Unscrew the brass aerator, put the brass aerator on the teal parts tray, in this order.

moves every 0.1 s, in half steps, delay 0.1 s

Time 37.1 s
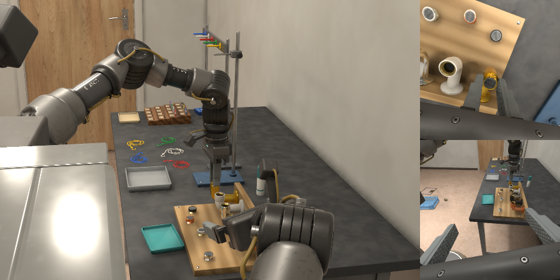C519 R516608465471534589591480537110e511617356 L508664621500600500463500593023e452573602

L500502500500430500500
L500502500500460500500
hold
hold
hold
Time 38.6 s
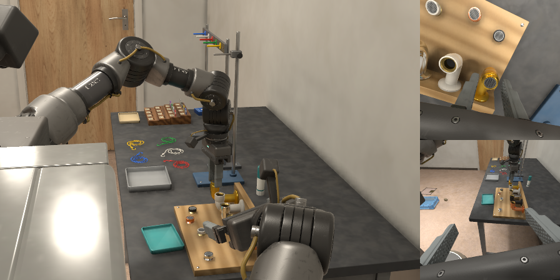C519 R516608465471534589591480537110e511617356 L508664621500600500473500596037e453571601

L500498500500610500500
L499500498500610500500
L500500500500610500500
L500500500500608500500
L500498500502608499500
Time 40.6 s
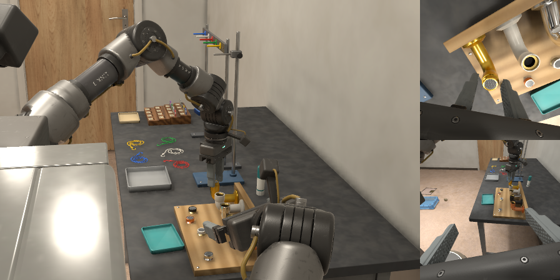C519 R516608465471534589591480537110e511617356 L508664621500600500443500418037e460558590

L500500500500610500494e502498496
L499500498500610500500
L499498498500600500500
L500498500500582500500
L500498500500556500500
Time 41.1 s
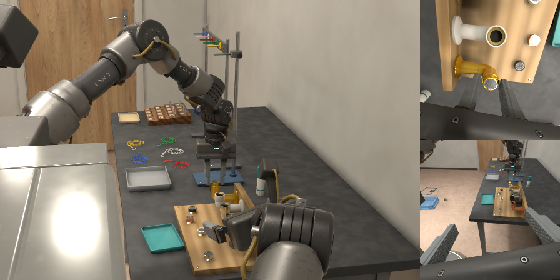C519 R516608465471534589591480537110e511617356 L508664621500600500400500491031e462557588

L498500501500526500500
hold
hold
L500500500500500500482
hold
hold
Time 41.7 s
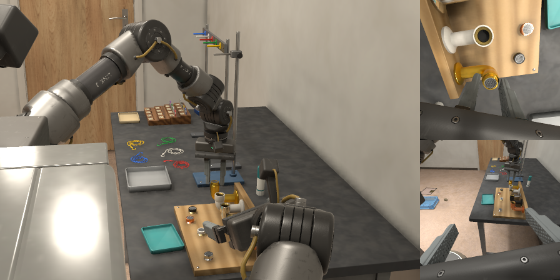C519 R516608465471534589591480537110e511617356 L508664621500600500401500517031e463556587

hold
hold
hold
L502498499500480500500
L502498499500446500500
L502498499500416500500
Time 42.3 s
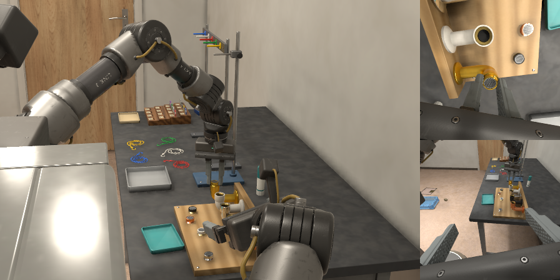C519 R516608465471534589591480537110e511617356 L508664621500600500401500516023e463556587

L502498499500400500500
L502498499500394500500
L502498499499390498500
L502498499499388498500e479520526
L502498499500390500500
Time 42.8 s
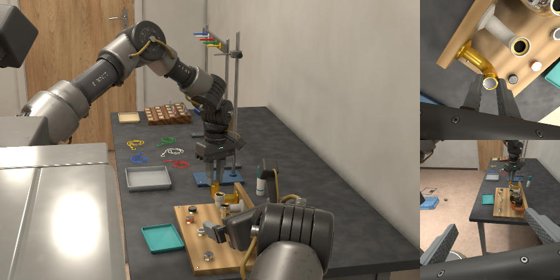C519 R516608465471534589591480537110e511617356 L508664621499600500421500439023e459559591

L503498501500388500500
L503498501500388500500
L503498501501388497500
L503498501501390497500
L503498501500388500500
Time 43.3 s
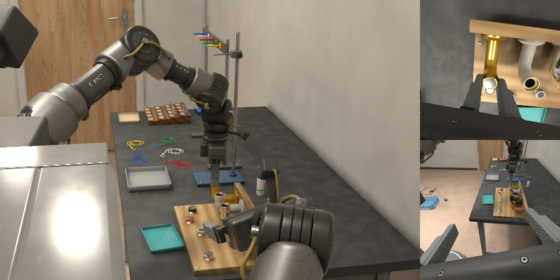C519 R516608465471534589591480537110e511617356 L508664621499600500519500402023e456564596

L503498501500388500500
L503498501502390499500
L503498501502388499500e490526517
L503498501500388500500
L501498502500390500500
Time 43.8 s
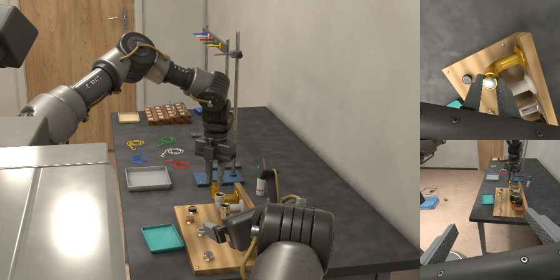C519 R516608465471534589591480537110e511617356 L508664621500600500589500454023e453569600

L501498502500390500500
L501498502500390500500e498508504
L501498502500390500500
L501498502500390500500e500500500
L501498502500388500500e501494497
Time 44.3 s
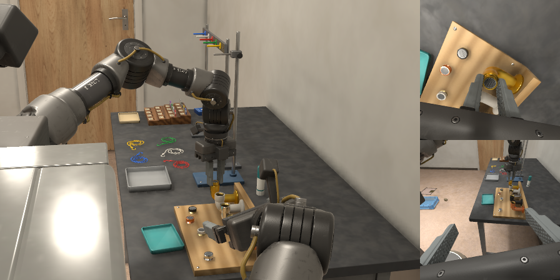C519 R516608465471534589591480537110e511617356 L508664621500600500581500559023e452573602

L501498502500388500500
L500498500500390500500e502498499
L500498500500390500500
L500498500500390500500e502498499
L500498500500390500500
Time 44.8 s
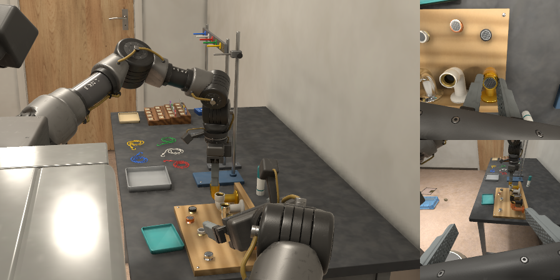C519 R516608465471534589591480537110e511617356 L508664621500600500493500600023e452573602

L500498500500400500500e502498499
L500498500500418500500
L500498500500444500500
L500498500500474500500
hold
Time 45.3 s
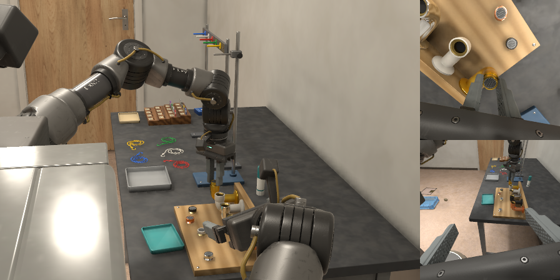C519 R516608465471534589591480537110e511617356 L508664621500600500423500564023e452573602

L500498500500500500500
hold
hold
hold
hold
L500496500
hold
hold
L500496500500500500514
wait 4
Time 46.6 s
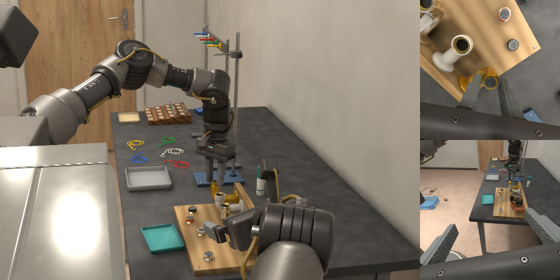C519 R516608465471534589591480537110e511617356 L508663621500600500422500562036e452573602

hold
L500500500500518500500
L500500500500554500500
L499500498500584500500
L499500498500600500500
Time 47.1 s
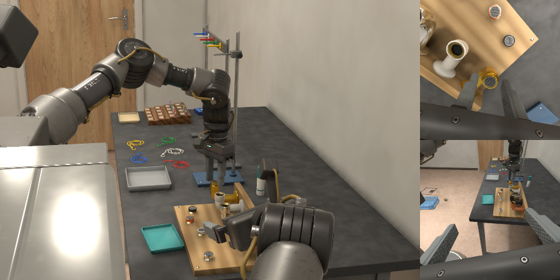C519 R516608465471534589591480537110e511617356 L508663622500600500440500580037e452573602

L499500498500606500500
L500500500500608500500
L500500500500608500500
L500498500500608500500
L500498500502610499500
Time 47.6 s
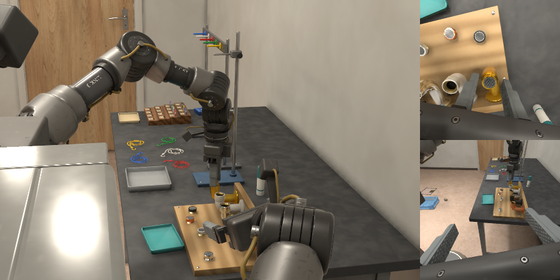C519 R516608465471534589591480537110e511617356 L508663621500600500532500595037e454568599

L500500500502610499500
L500500500500610500500
L499500498500610500500
L500500500500608500500
L500498500500608500500
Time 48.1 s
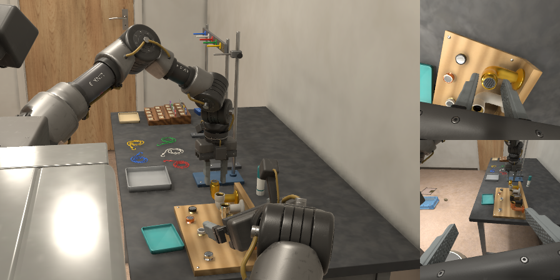C519 R516608465471534589591480537110e511617356 L508663621500600500597500522037e456562595

L500498500500608500500
L499500498500608500500
L500500500500608500500
L500500500499608498500e503494493
L500500500499608498500e495500503
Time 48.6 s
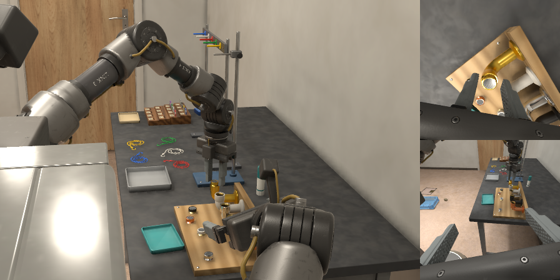C519 R516608465471534589591480537110e511617356 L508663621499600500578501437037e460558590

L498500501502610499500e494502506
L500500500502610499500e497500502
L499500498500608500500e500500500
L500500500500608500500e502498499
L500500500500610500500e502498499
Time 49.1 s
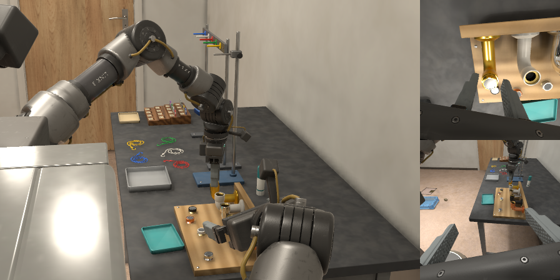C519 R516608465471534589591480537110e511617356 L508664621500600500490500401037e460558590

L500500500500608500500e502500499
L500500500500610500500e498502501
L500498500500608500494e498502501
L500498500500608500500e502500499
L500500500500600500500
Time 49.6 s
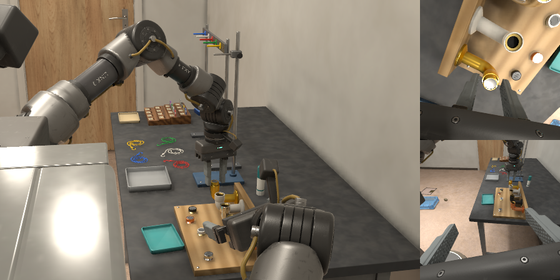C519 R516608465471534589591480537110e511617356 L508664621500600500407500464031e460558590

L500500500500584500500
L499500498500556500500
L499500498500524500500
hold
L498500501500500500500
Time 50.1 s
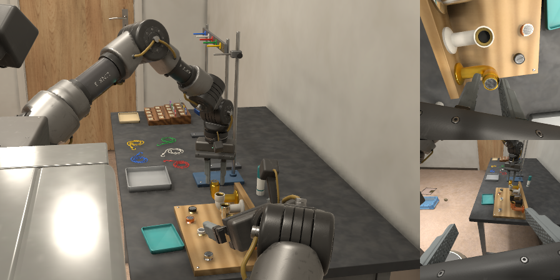C519 R516608465471534589591480537110e511617356 L508664621500600500401500517031e462557588

L500500500500500500482
hold
hold
hold
hold
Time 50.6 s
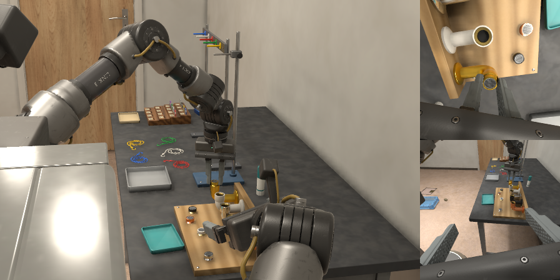C519 R516608465471534589591480537110e511617356 L508664621500600500401500517023e462557588

hold
L500498500500480500500
L500498500500446500500
L500498500500416500500
L502498499500402500500
L502498499500394500500
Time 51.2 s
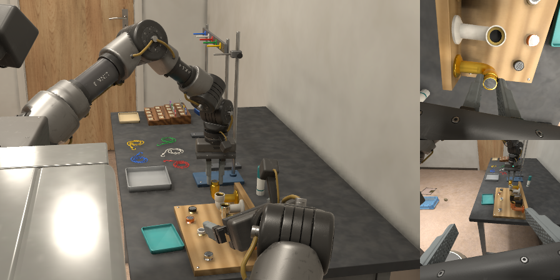C519 R516608465471534589591480537110e511617356 L508664621500600500400500491023e460558590

L502498499500390500500
L503498501500390500500
L503498501499390498500
L503498501499390498500e482524524
L503498501500392500500
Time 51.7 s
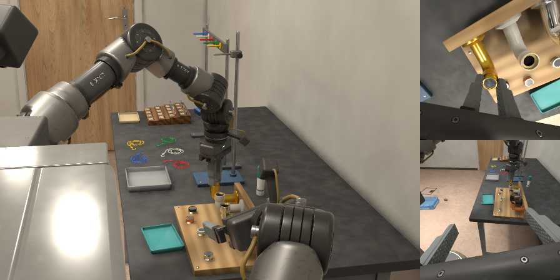C519 R516608465471534589591480537110e511617356 L508664621499600500461500408023e457562594

L503498501500392500500
L503498501502390499500
L503498501502390499500
L503498501502392499500
L503498501500390500500
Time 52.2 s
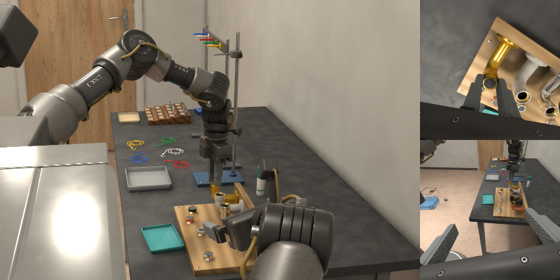C519 R516608465471534589591480537110e511617356 L508664621499600500557500418023e454567599

L503498501500390500500
L503498501502390499500
L501498502502390499500
L501498502500392500500
L501498502500390500500e499508503
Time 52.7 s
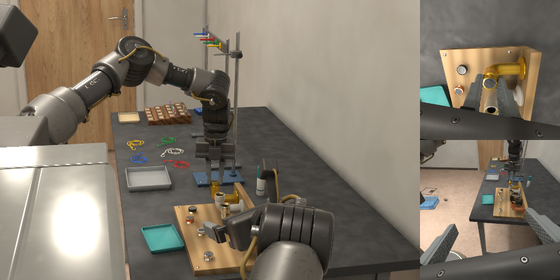C519 R516608465471534589591480537110e511617356 L508663621500600500600500504023e452572601

L501498502500390500500
L501498502500390500500e502498499
L501498502500390500500
L501498502500392500500e502492496
L501498502500392500500
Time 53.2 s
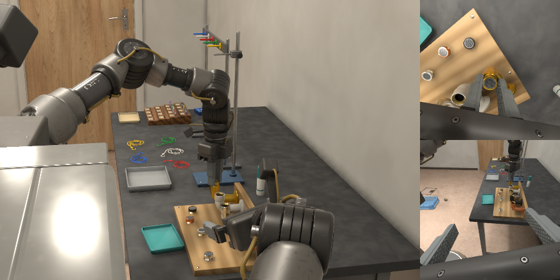C519 R516608465471534589591480537110e511617356 L508663621500600500550500586023e452573602

L500498500501392502500e503498498
L500498500500390500500e503496498
L500498500500390500500
L500498500500400500500
L500498500500416500500
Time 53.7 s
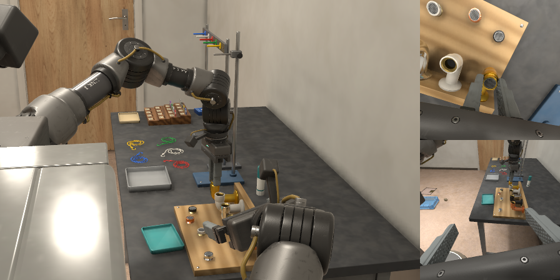C519 R516608465471534589591480537110e511617356 L508663621500600500455500589023e452573602

L500498500500444500500
hold
L500498500500494500500
hold
hold
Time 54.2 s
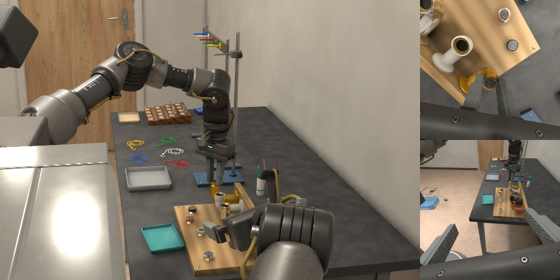C519 R516608465471534589591480537110e511617356 L508663621500600500422500562023e452575602

L500498500500500500514
hold
hold
hold
L500500500500520500500
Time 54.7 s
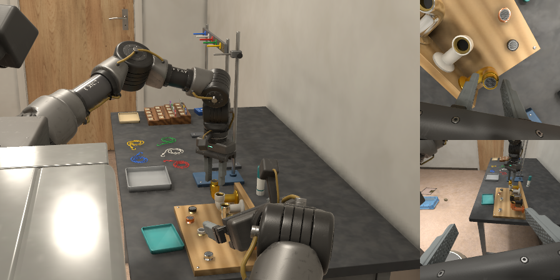C519 R516608465471534589591480537110e511617356 L508663621500600500421500562037e452574602

L500500500500554500500
L502500499500584500500
L500500500502598499500
L500498500502606499500
L497498499500610500500
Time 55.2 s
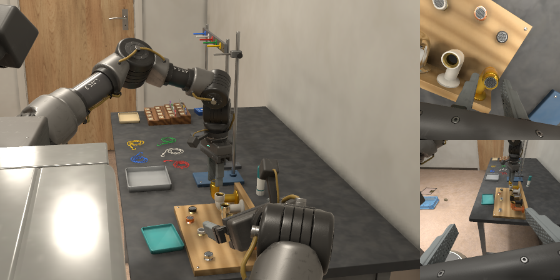C519 R516608465471534589591480537110e511617356 L508663621500600500464500593037e452572601

L499498498500610500500
L500500500500610500500
L500500500500608500500
L500500500500610500500
L500500500502610499500
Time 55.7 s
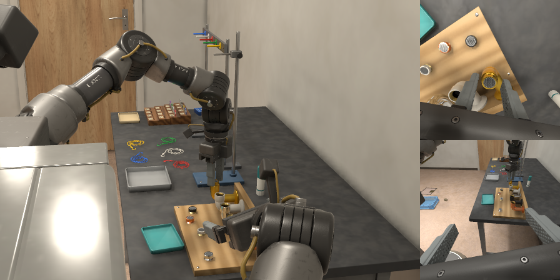C519 R516608465471534589591480537110e511617356 L508663621500600500560500580037e454567598

L500498500502608499500
L499500498500610500500
L500500500500608500500
L500500500500608500500
L500498500500610500500
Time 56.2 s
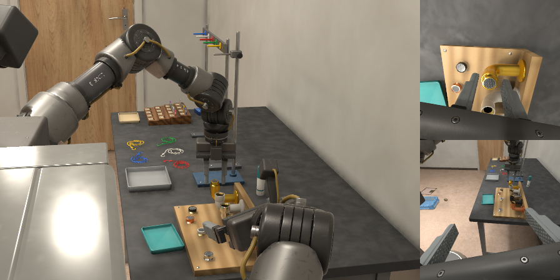C519 R516608465471534589591480537110e511617356 L508663621500600500600500493037e457561594

L500498500500608500500
L500500500500608500500e509490489
L500500500499608498500
L498500501499610498500e501496497
L500500500500610500500e496500501
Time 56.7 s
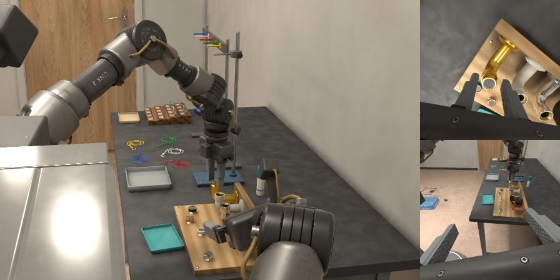C519 R516608465471534589591480537110e511617356 L508663621500600500548500412037e460558590

L500500500502608499500e496504505
L500500500500608500500e498500501
L499500498500608500500e502500499
L500500500500610500500e502500499
L500500500500608500500e500500500
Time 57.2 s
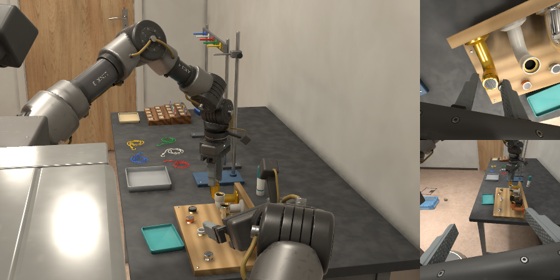C519 R516608465471534589591480537110e511617356 L508663621500600500451500413037e460558590

L500500500500610500494e498500501
L500500500500610500500
L500500500500600500500
L499498498500584500500e509492489
L499500498500556500500
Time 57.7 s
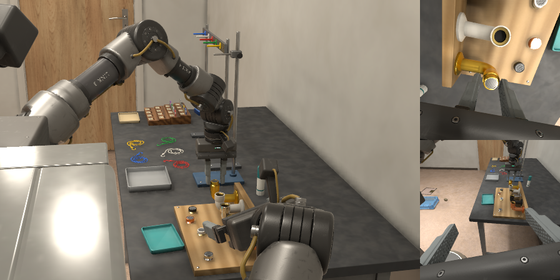C519 R516608465471534589591480537110e511617356 L508664622500600500400500492031e461557588

L500500500500524500500
L498500501500506500500
hold
L500500500500500500482
hold
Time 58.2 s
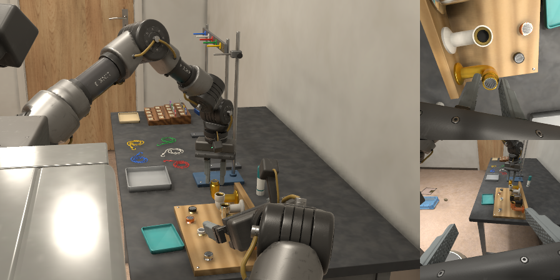C519 R516608465471534589591480537110e511617356 L508664621500600500402500518031e462556588

hold
hold
hold
hold
L502498499500480500500
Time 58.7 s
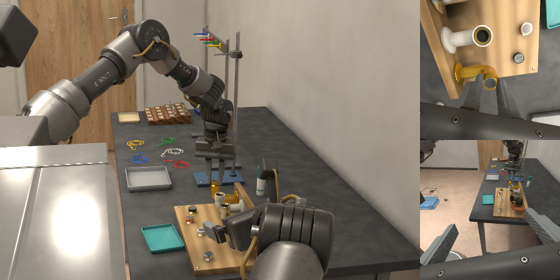C519 R516608465471534589591480537110e511617356 L508664621500600500402500518023e462557588

L502498499500446500500
L502498499499416498500
L502498499500398500500
L502498499500392500500
L502498499500390500500
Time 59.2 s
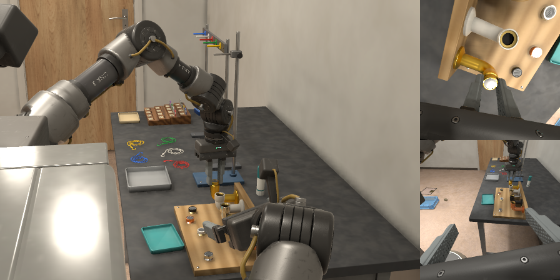C519 R516608465471534589591480537110e511617356 L508664621499600500410499455023e460558590

L502498499499390498500
L502498499501390497500
L503498501502390499500
L503498501500390500500e486524519
L503498501500390500500
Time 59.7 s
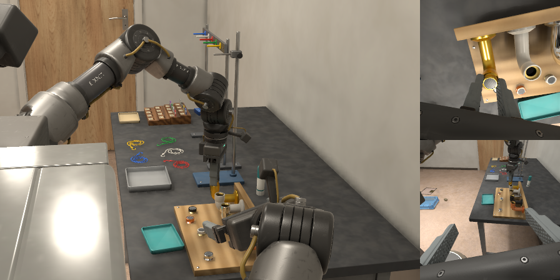C519 R516608465471534589591480537110e511617356 L508664621499600500489500401023e456562595

L503498501502390499500
L503498501502390499500
L503498501502390499500
L503498501502390499500
L503498501502390499500
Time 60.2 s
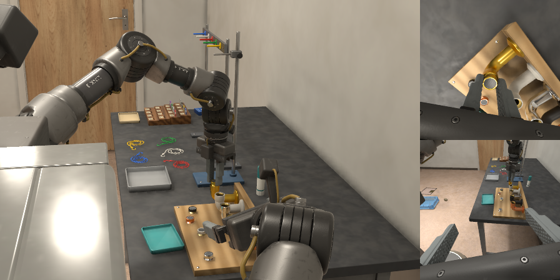C519 R516608465471534589591480537110e511617356 L508663621499600500572500430023e454568599

L503498501500390500500
L501498502500390500500
L501498502502390499500
L501498502502390499500
L501498502500390500500e498502501
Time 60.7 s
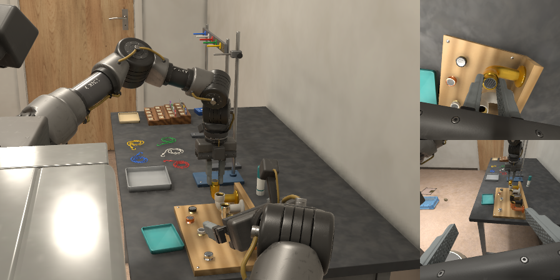C519 R516608465471534589591480537110e511617356 L508663621500600500594500533023e452572601

L501498502500392500500
L501496502500390500500e502498499
L501496502500390500500e501492497
L501494502500392500500
L500494500500392500500e499494498
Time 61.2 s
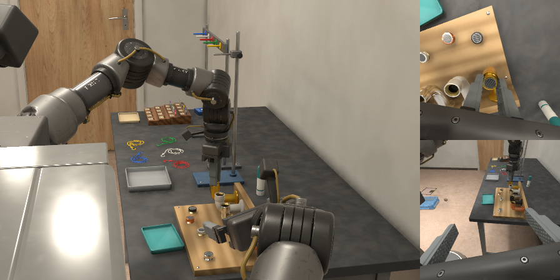C519 R516608465471534589591480537110e511617356 L508663621500600500532501595022e452573602

L500492500500390500500
L500492500500390500500e499496498
L500490500500400500500
L500492500502418499500
L498500501500444500500
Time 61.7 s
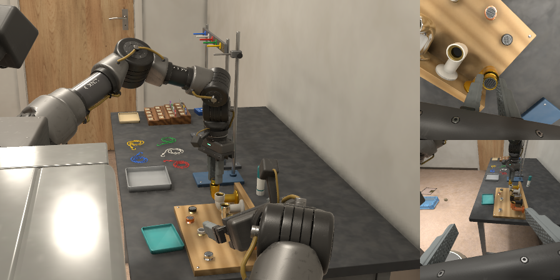C519 R516608465471534589591480537110e511617356 L508662621500600500434500575022e452572602

L500502500500474500500
L500500500
hold
hold
L499484498
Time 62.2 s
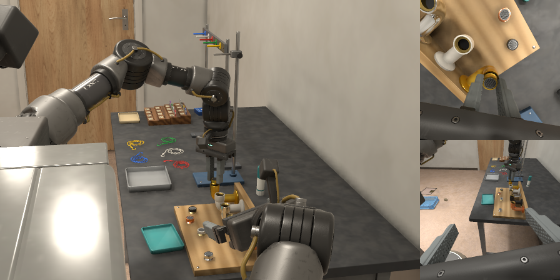C519 R516608465471534589591480537110e511617356 L508662621500600500422500562022e451573602

L498468497500504500500e497470492
L487462485500514500500
L474466469500524500500
L457482454499532503500
L446498442498538501500
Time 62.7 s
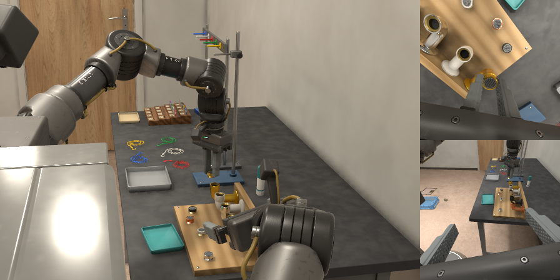C519 R516608465471534589591480537110e511617356 L504655617501600500430500571022e447567602

L436514430498538501500
L430526422500536500500
L428534418500534500500
L431540419498532501500
L432550420498528501500
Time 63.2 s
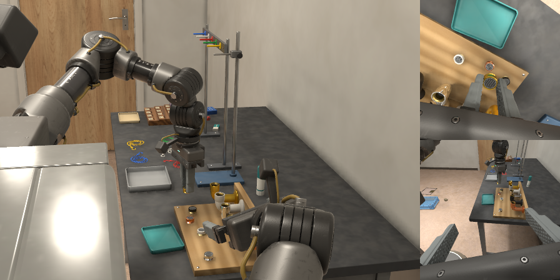C519 R516608465471534589591480537110e511617356 L487660598501600501457500590022e432569609

L438558429498522501500
L449562443498516501500
L463560460498512501500
L480550477
L491538490500504500500
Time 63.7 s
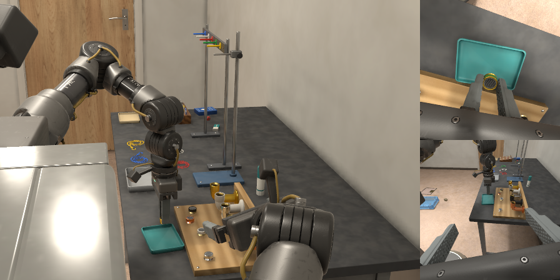C519 R516608465471534589591480537110e511617356 L474676582500600500473500596022e429576611

L498520497
L499506498
hold
hold
L500510500
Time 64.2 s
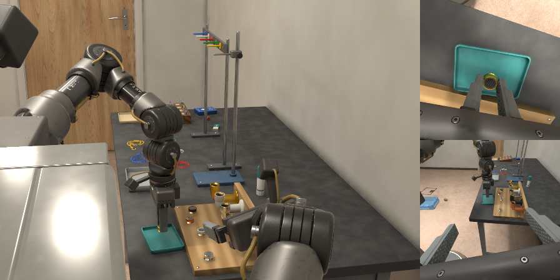C519 R516608465471534589591480537110e511617356 L473679582500600500474500597022e430578611

L500524500
L498528501
L501524502
L500518500
L499512498
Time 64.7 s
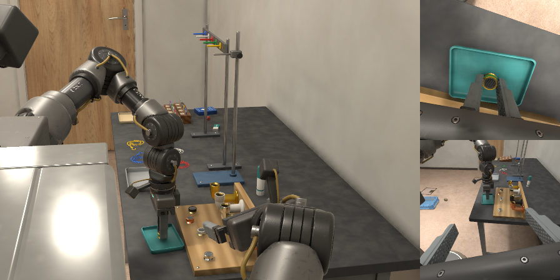C519 R516608465471534589591480537110e511617356 L473685582500600500474500597022e433580611

L500506500
hold
hold
hold
L500498500500500500528
hold
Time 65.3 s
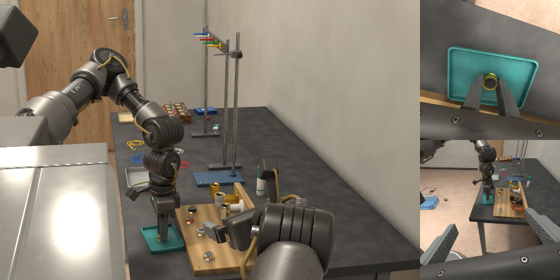C519 R516608465471534589591480537110e511617356 L473686582500600500474500597022e433581611

hold
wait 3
L499498498
hold
L500498500
hold
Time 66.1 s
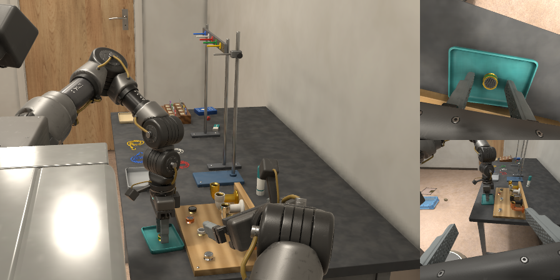C519 R516608465471534589591480537110e511617356 L473686582500600500474500597050e433580611

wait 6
R500496500 L499498498
R500486500e500486500 L499488498e495494503
R500470500e500470500 L500472500e495478503
R497456499e500458500 L500456500e497462502
R497448499e501452502 L498448501e496452501
